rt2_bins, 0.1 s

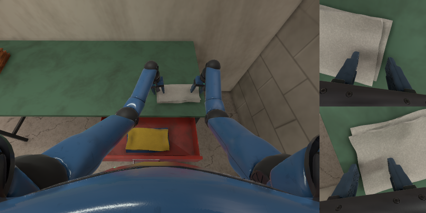R 640 -256 858, 0 16 -99, 0 99 16, 58. L 632 6 859, 0 -18 -98, -3 98 -18, 54. Base. Head 0 60. Camera 97 0 1586, 50 0 -87, 0 -100 0

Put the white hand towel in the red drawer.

0 128 127 125 128 128 127 97 128 127 125 128 128 128 109 128 128 128 128 128
